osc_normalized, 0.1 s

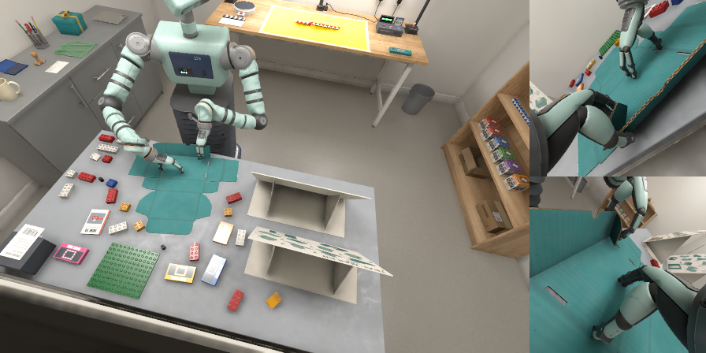R 521 -54 813, 1 3 -100, 0 100 3, 81, tips 13 -8 103, 18 89 104, 4 90 105. L 417 76 845, 0 0 -100, -100 4 0, 34, tips 13 -17 105, 18 -72 105, 3 -56 106. Base. Camera 1166 348 1741, -57 3 -82, -5 100 7

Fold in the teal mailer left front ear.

[0.000, 0.000, 0.000, 0.000, 0.000, 0.000, -0.73, 0.000, 0.000, 0.000, 0.000, 0.000, 0.000, 0.000, 0.000, 0.000, 0.000, 0.000, 0.000, 0.000, 0.000, 0.000, 0.25, 0.000, -0.016, -0.009, 0.000, 0.022, -0.003, 0.000, 0.019, -0.005, 0.000, 0.000, 0.000]
